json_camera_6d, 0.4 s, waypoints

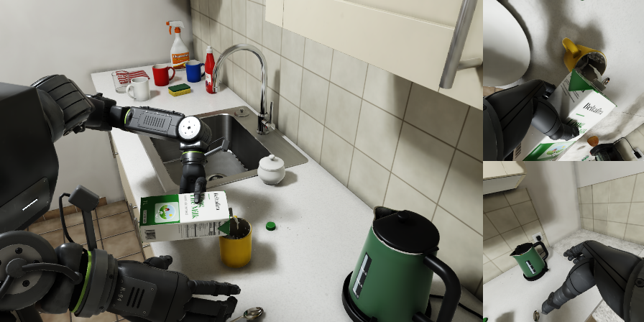R -54 143 469, 39 14 91, 86 29 -41, 81, tips 13 -10 103, 18 89 104, 3 90 105, -11 90 102, -24 88 86. L -101 112 874, 4 61 -79, 4 -79 -61, 53, tips 13 -9 105, 18 -74 105, 3 -74 106, -10 -75 102, -23 -74 92. Camera 706, -1 -85 -53
{"right": {"position": [-0.054, 0.143, 0.469], "rotation": [0.325, -0.946, 0.008, 0.863, 0.293, -0.412], "gripper": 0.081, "thumb": [0.013, -0.010, 0.103], "index": [0.018, 0.089, 0.104], "middle": [0.003, 0.090, 0.105], "ring": [-0.011, 0.090, 0.102], "little": [-0.024, 0.088, 0.086]}, "left": {"position": [-0.101, 0.112, 0.874], "rotation": [0.998, 0.010, 0.056, 0.041, -0.793, -0.607], "gripper": 0.053, "thumb": [0.013, -0.009, 0.105], "index": [0.018, -0.074, 0.105], "middle": [0.003, -0.074, 0.106], "ring": [-0.010, -0.075, 0.102], "little": [-0.023, -0.074, 0.092]}}

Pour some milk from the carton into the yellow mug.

{"right": {"position": [-0.055, 0.143, 0.469], "rotation": [0.324, -0.946, 0.007, 0.862, 0.292, -0.413], "gripper": 0.081, "thumb": [0.013, -0.010, 0.103], "index": [0.018, 0.089, 0.104], "middle": [0.003, 0.090, 0.105], "ring": [-0.011, 0.090, 0.102], "little": [-0.024, 0.088, 0.086]}, "left": {"position": [-0.102, 0.112, 0.872], "rotation": [0.999, 0.006, 0.053, 0.037, -0.795, -0.605], "gripper": 0.039, "thumb": [0.014, -0.033, 0.100], "index": [0.018, -0.059, 0.104], "middle": [0.003, -0.064, 0.104], "ring": [-0.010, -0.071, 0.102], "little": [-0.023, -0.073, 0.091]}}
